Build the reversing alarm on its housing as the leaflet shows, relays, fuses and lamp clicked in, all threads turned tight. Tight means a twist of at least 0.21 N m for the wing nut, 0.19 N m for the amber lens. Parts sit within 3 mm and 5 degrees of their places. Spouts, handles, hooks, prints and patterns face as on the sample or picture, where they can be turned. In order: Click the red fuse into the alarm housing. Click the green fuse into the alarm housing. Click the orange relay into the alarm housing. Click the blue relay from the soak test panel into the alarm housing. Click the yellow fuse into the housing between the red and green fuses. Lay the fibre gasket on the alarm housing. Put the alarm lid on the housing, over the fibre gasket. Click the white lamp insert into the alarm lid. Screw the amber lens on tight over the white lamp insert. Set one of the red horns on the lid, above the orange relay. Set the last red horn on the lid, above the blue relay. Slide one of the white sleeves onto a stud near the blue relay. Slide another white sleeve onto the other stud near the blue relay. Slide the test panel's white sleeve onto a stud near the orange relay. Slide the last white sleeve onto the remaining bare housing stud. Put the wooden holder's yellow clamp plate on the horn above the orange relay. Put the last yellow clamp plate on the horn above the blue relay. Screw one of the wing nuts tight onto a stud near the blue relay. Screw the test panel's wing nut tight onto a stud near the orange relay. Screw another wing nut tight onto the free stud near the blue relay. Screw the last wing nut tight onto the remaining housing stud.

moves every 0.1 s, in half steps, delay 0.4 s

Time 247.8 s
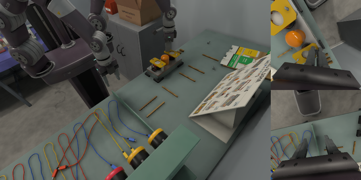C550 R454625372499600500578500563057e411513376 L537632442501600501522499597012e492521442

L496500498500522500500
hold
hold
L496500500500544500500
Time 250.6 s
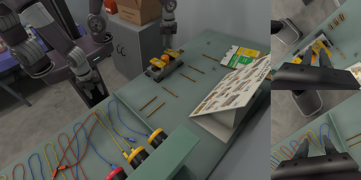C550 R430628350501600501596499526050e399510364 L536622442501600500598499482027e487515442

R408512422498544502500
R408512420498542502500
R408512420498542502495
R408512420498544502500
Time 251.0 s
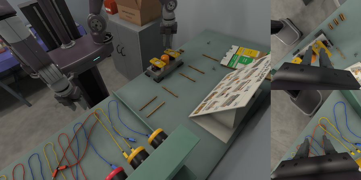C550 R411631333501600501600500494046e391510353 L537622442501600500598500482027e487515442

R408512422498544502500
R408512422498542504500
R408512422498542504496
R408512422498544502500
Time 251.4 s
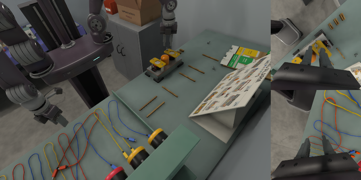C550 R392634316501600502593500462041e381513342 L537622442501600500598500482027e487515442

R408512422498544502500
R408510420498544502500
R410510422498542502496
R410512422498542502500
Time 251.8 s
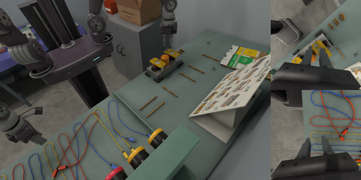C550 R373637299501600502575500434037e369518331 L537622442501600500598499482027e487515442

R410512422498544502500
R410510422498544502500
R412510422498542502496
R419510430498538502500
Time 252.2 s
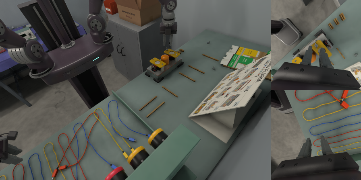C550 R354640281501600502550501413033e358527322 L536622442501600500598499482027e487515442

R429510439498534502500
R448506454498526502500
R467502472498516502500
R483500485498508502500
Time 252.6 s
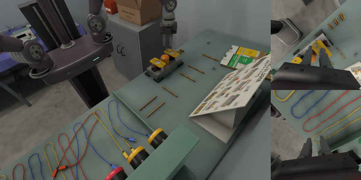C550 R336642265501600502521501402029e348539314 L536622442501600500598499482027e487515442

hold
hold
hold
R498496502498500500500
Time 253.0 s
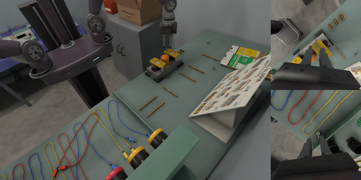C550 R328644257500600502507502400029e344546311 L536621442501600500598499482027e487515442

hold
R500498502 L500500504
L502500506
hold
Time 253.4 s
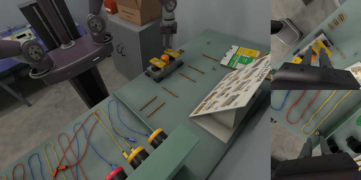C550 R328644257500600501507501400029e344546311 L536622442501600500598499482027e487515442

hold
hold
R508506496500498500494
R518514491500496500500
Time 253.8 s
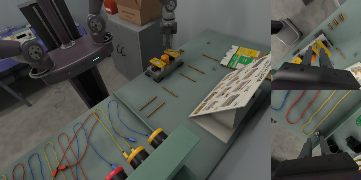C550 R328644257500600500507500400029e344546311 L537622442501600500598499482027e487515442

R514524493
R506532498
R502534502
R500534502
R500530502
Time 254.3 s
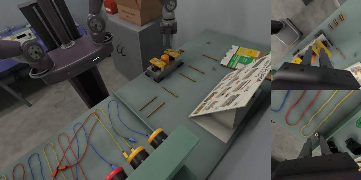C550 R330646256500600501509501400028e345549309 L537622442501600500598499482027e487515442

R500526502
R500514502
hold
hold
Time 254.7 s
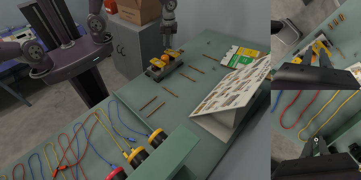C550 R331654256500600501509501400023e345555308 L537622442501600500598499482027e487515442

R498496502500500500477
hold
hold
hold
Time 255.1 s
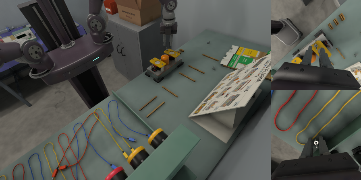C550 R331657256500600501509501400023e345556308 L537622442501600500598499482027e487515442

hold
hold
R500498502
hold
R502498504
R504496504
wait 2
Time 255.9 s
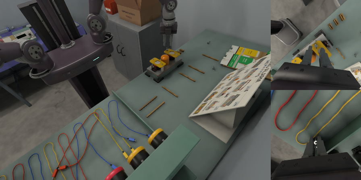C550 R331657256500600501509501400013e345556308 L537622442501600500598499482027e487515442

hold
R498480502
R500458504500498500500
R506442510500490500500
R515436515500480500500
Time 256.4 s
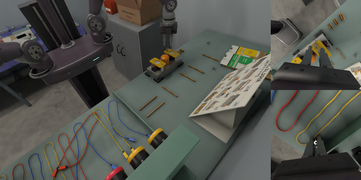C550 R331657256500600501509501400013e345556308 L537622442501600500598499482027e487515442

R529448529500460500500
R544464544502438500500
R559478557502418500500
R567484565502406500500
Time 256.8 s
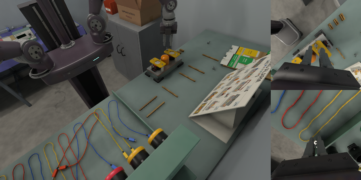C550 R332648257500600500514500401013e347546311 L537622442501600500598499482027e487515442

R571486569502400500500
R571486571502398500500
R571488571502400500500
R571488569502400500500
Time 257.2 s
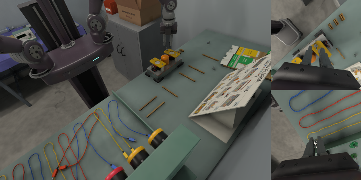C550 R343641267499600500561500421013e354533317 L537622442501600500598499482027e487515442

R571488569502398500500
R571488571502398500500
R569488569502400498500
R571488569502400498500
